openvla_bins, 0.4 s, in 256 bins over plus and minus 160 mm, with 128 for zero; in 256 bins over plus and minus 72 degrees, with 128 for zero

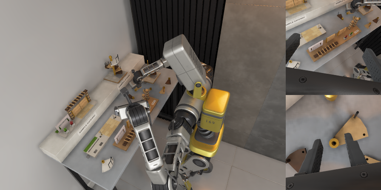R -64 -62 1677, -15 40 90, 80 -49 35, 39. L -58 46 887, -19 -11 97, 96 -24 16, 110. Base. Camera 1153, -12 -71 -70

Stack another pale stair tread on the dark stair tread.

129 136 135 128 128 128 90 128 128 128 128 128 128 255 128 128 128
